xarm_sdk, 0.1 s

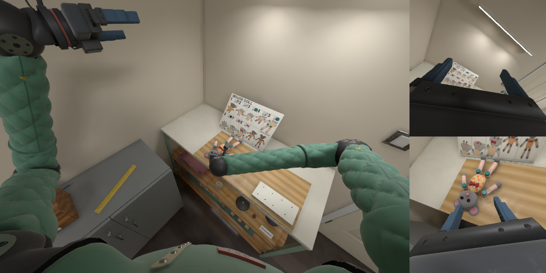R 626 -56 957, 75 -12 -65, -16 -99 0, 70. L 579 248 1558, 76 -64 -7, -58 -73 37, 110. Base. Camera 143 9 1617, 69 5 -72, 7 -100 0
right.set_servo_cartesian([626.2, -56.3, 957.1, 179.8, -49.8, -9.2])
right.set_gripper_position(540)
left.set_servo_cartesian([579.3, 248.1, 1557.6, 100.7, -67.6, 40.1])
left.set_gripper_position(850)
base.move(0.0, 0.0, 0.0)

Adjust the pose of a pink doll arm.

finish()
